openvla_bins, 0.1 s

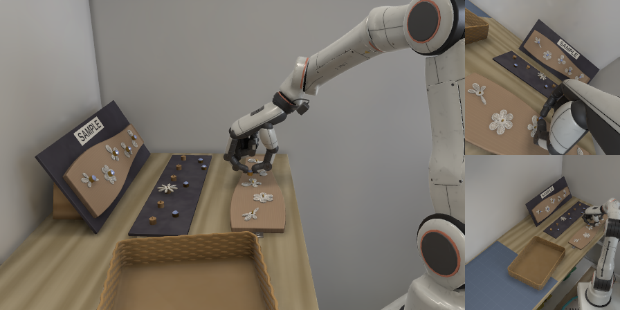R 45 47 1114, -2 94 35, -100 -5 7, 0, tips 24 51 155, 26 79 157, 9 64 89, -14 61 80, -31 59 72. Base. Camera 482, -1 -94 -35

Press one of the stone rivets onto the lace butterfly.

130 130 129 128 128 128 1 128 128 128 128 128 128 128 128 128 128 128 128 128 128 128 128 128 128
